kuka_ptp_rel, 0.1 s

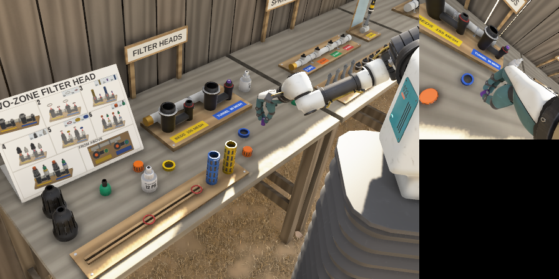R joints -37 55 110 4 -58 88, 287 -503 80, 0 0 -100, 65 -76 0, 7, tips 15 34 124, 24 56 126, 6 57 125, -9 40 60, -21 39 54. Torso joints 460. Base. Camera 416 720 987, 4 -76 -65, -99 -10 6

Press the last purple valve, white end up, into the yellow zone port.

PTP_REL {A1 6.12, A2 -2.91, A3 -2.16, A4 1.08, A5 -2.33, A6 -5.88}
GRIP(0.0)
